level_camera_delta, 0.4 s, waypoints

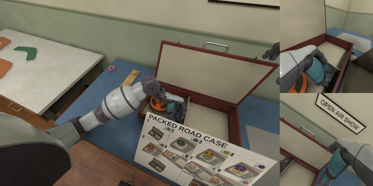R 462 238 304, 0 100 0, 39 0 92, 119, tips 21 -14 152, 30 130 154, 6 130 155. L 207 567 271, 20 81 -55, -90 -6 -43, 33, tips 22 -31 153, 30 -83 154, 5 -85 155. Base. Head 23 52. Camera 654, 0 79 62, 100 0 0

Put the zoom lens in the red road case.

R500500500 L500504498505500500485t503472492i499517495m501511496 B500500500
